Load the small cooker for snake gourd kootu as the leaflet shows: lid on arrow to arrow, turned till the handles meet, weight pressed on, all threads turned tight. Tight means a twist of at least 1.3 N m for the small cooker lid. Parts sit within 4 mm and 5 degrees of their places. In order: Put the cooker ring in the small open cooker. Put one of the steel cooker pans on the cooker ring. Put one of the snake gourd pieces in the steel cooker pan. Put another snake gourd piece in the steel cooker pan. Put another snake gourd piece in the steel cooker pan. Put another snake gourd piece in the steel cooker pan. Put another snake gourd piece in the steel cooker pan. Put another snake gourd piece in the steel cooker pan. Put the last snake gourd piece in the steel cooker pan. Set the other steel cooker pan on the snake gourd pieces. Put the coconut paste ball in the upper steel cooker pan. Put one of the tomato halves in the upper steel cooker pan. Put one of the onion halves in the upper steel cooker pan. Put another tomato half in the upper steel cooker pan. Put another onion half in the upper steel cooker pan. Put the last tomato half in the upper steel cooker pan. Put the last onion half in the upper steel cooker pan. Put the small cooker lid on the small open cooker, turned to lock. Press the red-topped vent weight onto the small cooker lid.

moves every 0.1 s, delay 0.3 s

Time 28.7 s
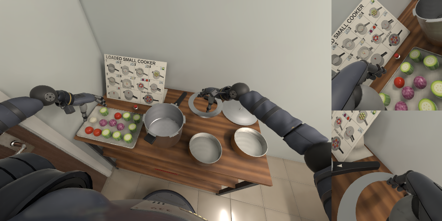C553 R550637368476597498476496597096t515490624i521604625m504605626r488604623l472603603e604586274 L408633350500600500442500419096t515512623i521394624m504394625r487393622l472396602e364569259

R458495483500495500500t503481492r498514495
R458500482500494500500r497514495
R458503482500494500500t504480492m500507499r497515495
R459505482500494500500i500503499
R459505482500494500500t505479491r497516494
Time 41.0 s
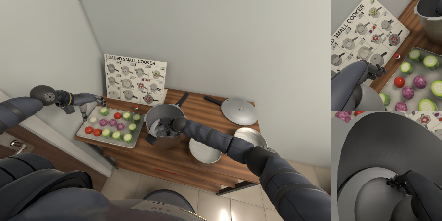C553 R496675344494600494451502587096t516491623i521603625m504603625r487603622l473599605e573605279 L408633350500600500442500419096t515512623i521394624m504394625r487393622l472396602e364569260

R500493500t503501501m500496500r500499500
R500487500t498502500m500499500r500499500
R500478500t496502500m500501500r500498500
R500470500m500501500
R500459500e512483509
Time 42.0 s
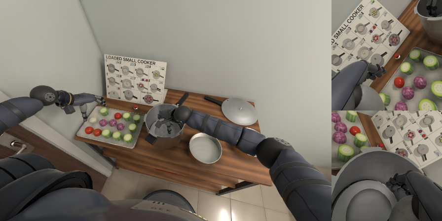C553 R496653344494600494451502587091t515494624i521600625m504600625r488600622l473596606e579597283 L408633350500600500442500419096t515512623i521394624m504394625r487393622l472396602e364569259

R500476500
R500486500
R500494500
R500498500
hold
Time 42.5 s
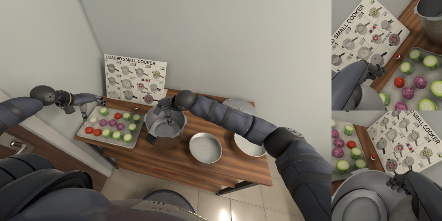C553 R496633344494600494451502587091t515494624i521600625m504600625r488600622l473596606e582589287 L408633350500600500442500419096t515512623i521394624m504394625r487393622l472396602e364569260

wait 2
Rt500499500i501502500m501501500r500492500l499502499
Rt500497499i502504499m501503500r500465493l501483504
Rt500495499i503505499m502505500r501446472l505453493
Rt500495499m502506500r503452449l507444466
Rl504463451
Rr500495476l501491461
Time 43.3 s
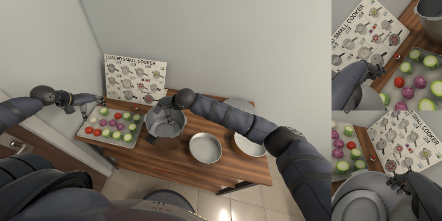C553 R496633344494600494451502587095t515492624i522603625m505602625r488577619l474585610e582588287 L408633350500600500442500419096t515512623i521394624m504394625r487393622l472396602e364569259

Rr501500495l500501485
Rr500500498
R503500499500499500500t500508501i500487501m500491500r501500496l500501497
R509500496500497500500t500512501i500484501m500488500r500500496
R520501491501494500500t500513501i500486501m500488500e521496492
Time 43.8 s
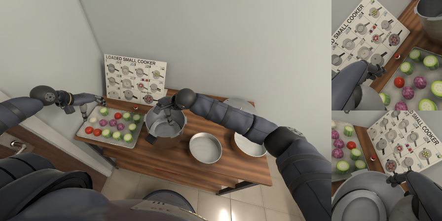C553 R496633344494600494451502587096t515488623i524606624m506606625r489540570l479538562e582588287 L408633350500600500442500419096t515512623i521394624m504394625r487393622l472396602e364569259

R533503485501491499500t500510500i500487500m500488500e534494485
R543503481501488499500i500487500m500488500e541493479
R548504478501485499500t500502499i500488500m500488500e545491473
R550504477501484499500t500505499i500488500m500488500
R550504477501485499500t500511500i500489500m500488500
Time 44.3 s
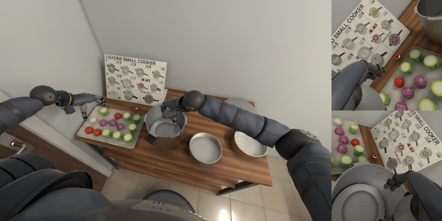C553 R504633340495600495444502583073t515502625i524588626m506592625r490540566l479539559e591587283 L409633350500600500442500419096t515512623i521394624m504394625r487393622l472396602e365569259

R550504477501485499500t500511500i500495500m500488500
R551504477501484500500t500511500i500496500m500495500
R551504477501484500500t500511500m500495500
R551504477501485499500t500511500m500497500
R550505478501485499500t501512498i499493499m500491498r500500499l500500499
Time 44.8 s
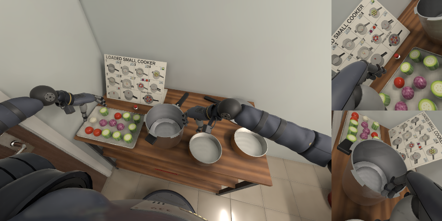C553 R531635328498600497423501564043t515513625i524569625m506573625r490540566l479539559e613582266 L408633350500600500442500419096t515512623i521394624m504394625r487393622l472396602e364569260

R550506478501484499500t500502500i500499500m500499500r500500499l501500500
R546514479501485500500t501512497i499495498m500495498
R538526482501488500500t499498501i500503501m500503501r500500501l500500501
R527534488500491500500i500503501e502504489
R514535494
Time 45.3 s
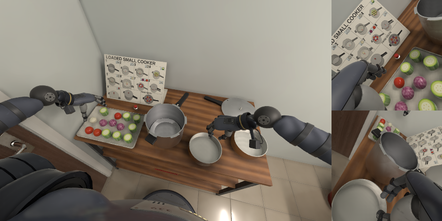C553 R561638315500600499407500537023t516527624i523565625m506565625r490540566l479539559e628575243 L408633350500600500442500419096t515512623i521394624m504394625r487393622l472396602e364569260

R504528499500498499500
R500519500
R500510500
hold
hold
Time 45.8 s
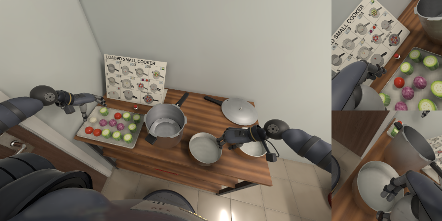C553 R570654310500600500404500527026t515526625i523567626m506567625r490540567l478539560e627578241 L408633350500600500442500419096t515512623i521394624m504394625r487393622l472396602e364569259

hold
hold
R499504500
R499509500
R499516500
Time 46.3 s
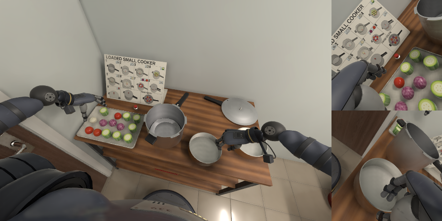C553 R570656310500600500404500527026t515526625i523567626m506567625r490540567l478539560e627580241 L408633350500600500442500419096t515512623i521394624m504394625r487393622l472396602e364569260

R500521500
R500521500
R500517500
R500512500
R500508500
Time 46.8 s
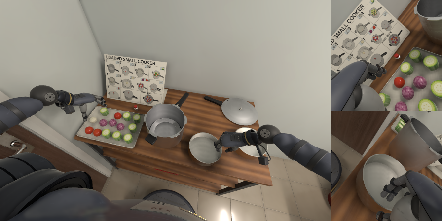C553 R570665310500600500404500527026t515526625i523567626m506567625r490540567l478539560e625584242 L408633350500600500442500419096t515512623i521394624m504394625r487393622l472396602e364569259

R500504500
hold
hold
Rt500507500i500494500m500495500
hold
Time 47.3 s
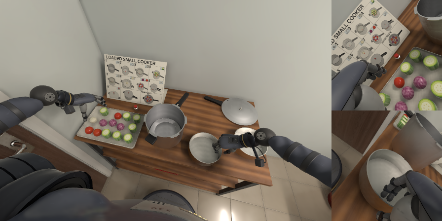C553 R570669311500600500404500527026t515526625i523567626m506567625r490540567l478539560e624586243 L408633350500600500442500419096t515512623i521394624m504394625r487393622l472396602e364569259

Ri500493500m500495500
Rt500506500i500493500m500495500
Rt500505500i500493500m500495500
Rt500505500i500493500m500495500
Rt500506500i500493499m500495500
Rt500506500i500497499m500495500
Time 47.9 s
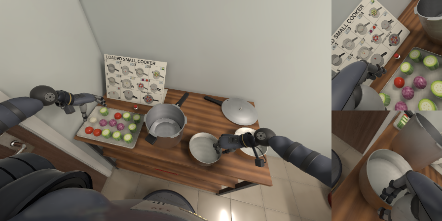C553 R570669311500600500404500527010t515535625i523558626m506560625r490540567l478539560e624586243 L408633350500600500442500419096t515512623i521394624m504394625r487393622l472396602e364569260

Rt500501500m500495500
Rt501512496i498493498m500496498r500500499
Rt504533484i495482493m499487492r500500497l501500498
Rt508548468i493473486m498479485
Rt509551461i494470482m497476483r500500497l501500497
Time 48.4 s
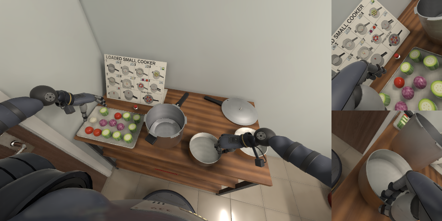C553 R570668311500600500404500527000t515538625i524554626m506554626r490540567l478539560e624586243 L408633350500600500442500419096t515512623i521394624m504394625r487393622l472396602e364569260

Ri497469482r500500497l501500497
Rt508550462i493470482r500500497
R500499500501500501500r500500497l500500498
R500496500501500503500i492471483r500500497l500500498
R501492499501500505500
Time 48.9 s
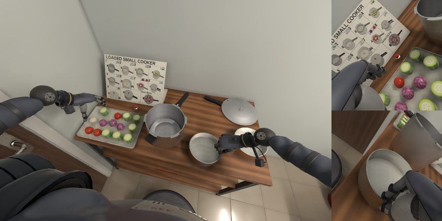C553 R570669311500600500404500527000t516542624i523552626m507553624r490540562l479539556e624586243 L408633350500600500442500419096t515512623i521394624m504394625r487393622l472396602e364569260

R502487499502500508500r500501497l500501498
R503483499503500511500
R503481499503500512500
R502481499503500512500t507549463m497475482r499501499l500501498
R501483499503500510500
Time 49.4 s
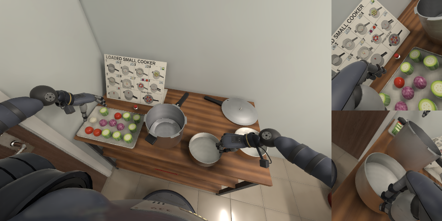C553 R570664310490600503404490527000t516542624i524552626m507553625r490540558l479540553e624586240 L408633350500600500442500419096t515512623i521394624m504394625r487393622l472396602e364569259

R501488500502500508500e502498495
R501493500501500505500t508548465m497473481r500502499l500501499
R501496500501500503500
hold
R500499500
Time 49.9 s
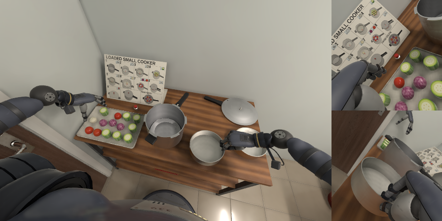C553 R570656311473596508408472526000t515543624i524552626m507554626r490541557l478541551e626585235 L408633350500600500442500419096t515512623i521394624m504394625r487393622l472396602e364569260

hold
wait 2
R500493500
R500486499
R500474499
R500463500
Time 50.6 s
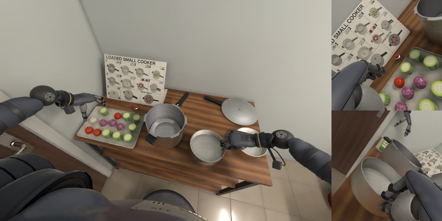C553 R570655310472596508408471526000t515543624i524552626m507554626r490543556l478542550e626585234 L408633350500600500442500419096t515512623i521394624m504394625r487393622l472396602e364569259

R499454501
R497450501e508478497
R492448504e507479501
R486450507
R479455511
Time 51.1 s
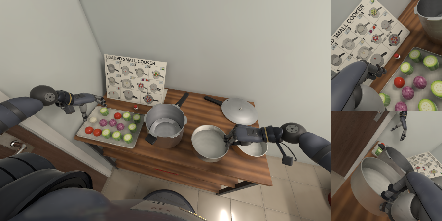C553 R570640311472596508408471526000t515543624i524552626m507554626r490543556l478542550e629578232 L408633350500600500442500419096t515512623i521394624m504394625r487393622l472396602e364569260

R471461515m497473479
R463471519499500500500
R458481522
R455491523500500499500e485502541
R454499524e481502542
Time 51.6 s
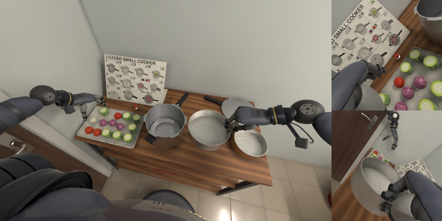C553 R561615315472596508408471526000t515543624i524552626m507554626r490543556l478542550e631571237 L408633350500600500442500419096t515512623i521394624m504394625r487393622l472396602e364569260

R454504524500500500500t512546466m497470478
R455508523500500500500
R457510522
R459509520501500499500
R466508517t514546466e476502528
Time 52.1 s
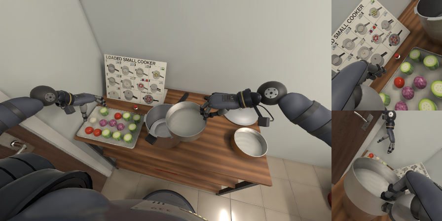C553 R537612328474596507407473526000t511544623i524551626m507556626r490543556l478542550e622573259 L408633350500600500442500419096t515512623i521394624m504394625r487393622l472396602e364569259

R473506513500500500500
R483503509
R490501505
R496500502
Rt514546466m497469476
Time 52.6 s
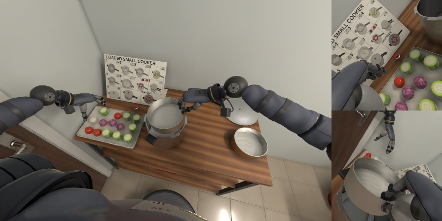C553 R518616338476597506407476526000t511544623i524551626m507556626r490543556l478542550e608576275 L409633350500600500442500419096t515512623i521394624m504394625r487393622l472396602e364569259

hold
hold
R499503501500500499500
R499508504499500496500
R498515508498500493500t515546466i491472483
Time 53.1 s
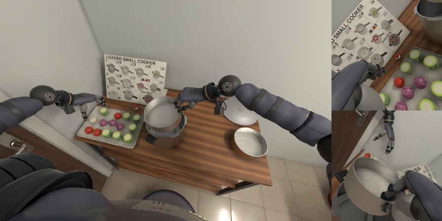C553 R515617340476597506407475526000t512544623i524551626m507556626r490543556l478542550e606576278 L408633350500600500442500419096t515512623i521394624m504394625r487393622l472396602e364569259

R496520512498501490500
R495524512497501489500
R496526511497500491500
R498532507499500494500
R499536503500500497500e489512502
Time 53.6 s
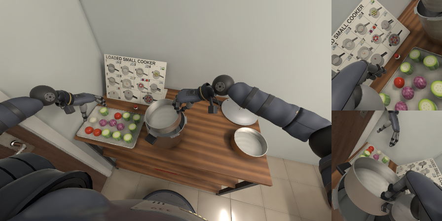C553 R514623343486599504405486527000t512543623i524551626m507556626r490543556l478542550e601576282 L408633350500600500442500419096t515512623i521394624m504394625r487393622l472396602e364569259

R500536500t516547466e492513499
R501531500
R500524499
R500517499m497468475
R500512500
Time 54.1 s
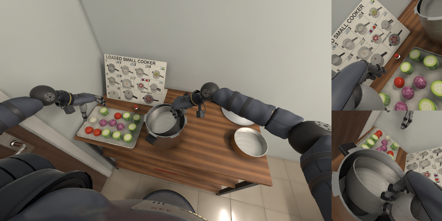C553 R513641346497600501404497527000t512543623i524551626m507556626r490543556l478542550e593580286 L408633350500600500442500419096t515512623i521394624m504394625r487393622l472396602e364569259

R500509499
R500504499
hold
Rt517547466i491471482
R500499500
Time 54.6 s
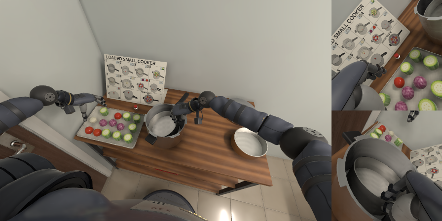C553 R513651346497600501404497527000t512543623i524551626m507556626r490543556l478542550e591585285 L408633350500600500442500419096t515512623i521394624m504394625r487393622l472396602e364569259

Rt517545468i491472483m497470477
R501500500500500499500t516539476i493476487m498473481r500501499
R502501499499500497500t516533482i494479489m498476483r500501498l500501499
R502504498498500493500t515526488i495483492m498479487
R502506497497499489500t511519492i496486494m499484490r500501498l500501499
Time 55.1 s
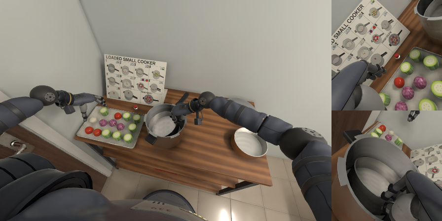C553 R513651346497600501404497527000t513543623i524551626m507556626r490543556l478542550e590585285 L408633350500600500442500419096t515512623i521394624m504394625r487393622l472396602e364569259

R502508497496499486500t507512496i498490496m499490494
R503510497496499485500t505510497i498492497m500494496r499500500
R503511496496499484500t504509497i499493497m502496498l501499501
R502511496496499484500t503509498i498494498m501497499r500499502l501499502
R501511497496499485500t502508498i498494498m500498500r500499503l501498503
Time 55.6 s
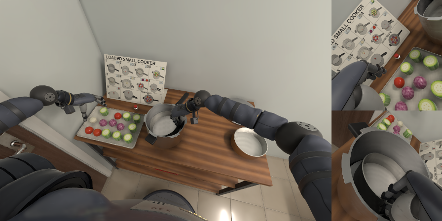C553 R515654345513599497404513526000t514540625i523552626m504554625r490544554l477543549e586582288 L408633350500600500442500419096t515512623i521394624m504394625r487393622l472396602e364569260

R501512497497499487500t502508498i498495498r500499503
R500512497498499489500t502507498m500499500r500499503l501499503e478498508
R499512497498499491500i499495498e481499505
R499509498499499494500r500499502l501499502
R500507498499499496500t501508498r500499502l500499502
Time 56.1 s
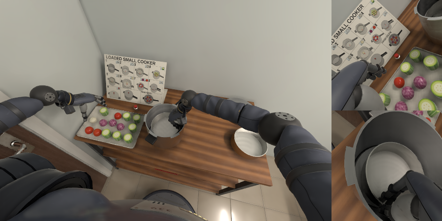C553 R517661343541591490412542522000t515538626i524552626m506553625r490543558l478541552e573580295 L409633350500600500442500419096t515512623i521394624m504394625r487393622l472396602e364569259

R501504498i499495499m500499500
hold
Rm500499499r500500501l501500501
R501501500m500499499
hold
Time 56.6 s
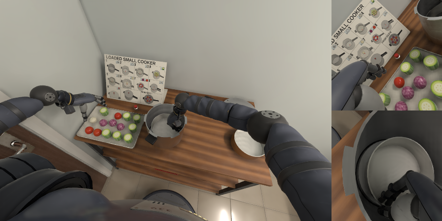C553 R517664342548587489416550520002t516536626i525553626m506554625r490541561l478540555e569580295 L409633350500600500442500419096t515512623i521394624m504394625r487393622l472396602e364569260

Rt500509498
hold
R501501501
R501501502
R500501504
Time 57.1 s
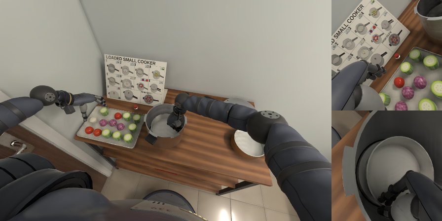C553 R517664342548587489416550520003t516536626i525553627m506554625r490541562l479540556e568580296 L409633350500600500442500419096t515512623i521394624m504394625r487393622l472396602e364569260

R499501505
R499500505e495507498
R498500504
hold
hold
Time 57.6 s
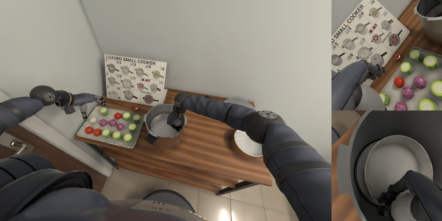C553 R517664344548587489416550520003t516535626i525552626m506555625r490541562l479540556e566582295 L408633350500600500442500419096t515512623i521394624m504394625r487393622l472396602e364569260

hold
Rt500510497i499497499m500499500r500500501
hold
R500500501
R500500502e497505498
R500500502e497507497
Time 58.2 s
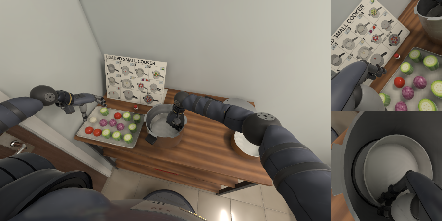C553 R516664345548587489416550520003t516535626i524552626m506555625r490541562l479540556e566582295 L408633350500600500442500419096t515512623i521394624m504394625r487393622l472396602e364569260

R500501502e497506498
Re498503499
R500500500
hold
hold
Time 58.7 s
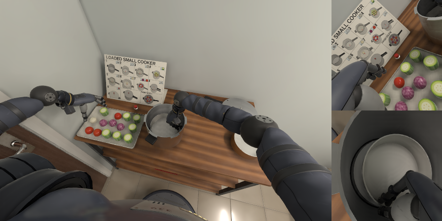C553 R516665346548587489415550520003t515535626i524551626m506555626r490541562l479540556e564585294 L408633350500600500442500419096t515512623i521394624m504394625r487393622l472396602e364569260

hold
Rt500508498i499498499
Rt500503500i500499500m500499500
R500500500t500499500i500501500m500501500
Rt500498500i500503501m500503500
Rt500498499i500505501m500504500
R500500500t500497499i501507501m500505500
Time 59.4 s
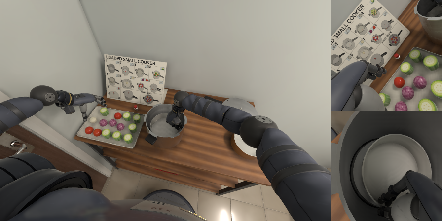C553 R516665345548587489416550520004t515534627i524551626m506555626r490541562l479540556e565585294 L408633350500600500442500419096t515512623i521394624m504394625r487393622l472396602e364569260

Ri500511500m500504500r500500502l500500502
Rt500500499m500502500
Rt500502499r500500502
Ri500501499m500499500l500500502
Ri500498499r500499501
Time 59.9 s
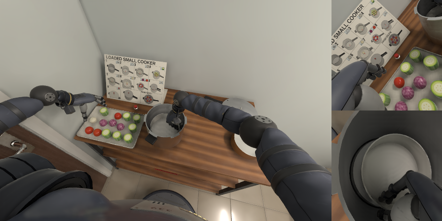C553 R516665345549587489416550520014t515530626i524558627m507561626r490541563l479540557e564585294 L408633350500600500442500419096t515512623i521394624m504394625r487393622l472396602e364569260

R499500500t500501500r500499501
R499499500r500499501
R499495500
R500490500l501499500
R500484499500500501500t501501499
R499478498501500502500
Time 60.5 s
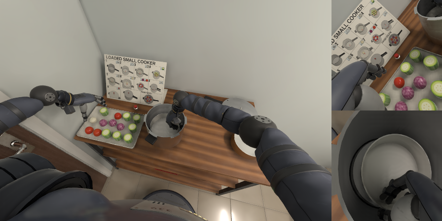C553 R516664345549587489416550520013t515532625i524561625m506560626r490540566l478540559e564585294 L408633350500600500442500419096t515512623i521394624m504394625r487393622l472396602e364569260

R496469496501501504500
R494462494501502506500
R493459494501502507500
R493460494502502507500e519483501
R494465494502502506500
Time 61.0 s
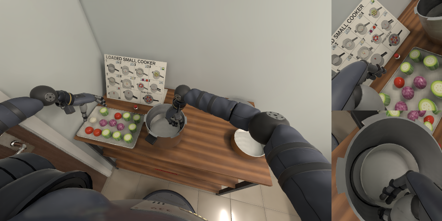C553 R514652344545589489414546521012t515533624i524561625m506560626r490540566l479539559e570581295 L408633350500600500442500419096t515512623i521394624m504394625r487393622l472396602e364569259

R495473495501502505500
R496482497500501503500
R498489499500501502500
R499495499
hold
